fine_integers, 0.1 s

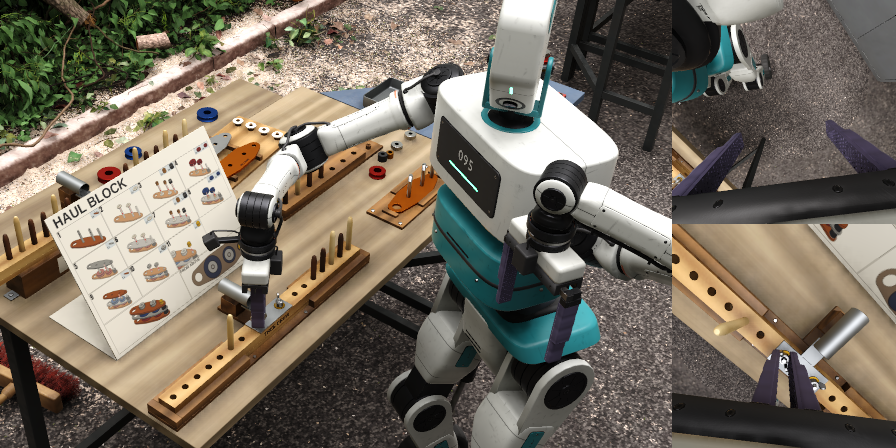R 493 -109 59, -1 1 -100, -42 -91 0, 14. L 204 312 322, 0 0 -100, 0 100 0, 128. Base. Camera 943 1140 1319, -34 -71 -61, -91 40 5
49284,-10882,5936,-30637,6779,101,1395,20391,31243,32206,3,-31416,1,12800,0,0,0

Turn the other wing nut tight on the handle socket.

49277,-10880,5936,-30309,8107,99,74,20385,31244,32212,2,-31417,2,12800,-13,2,-1
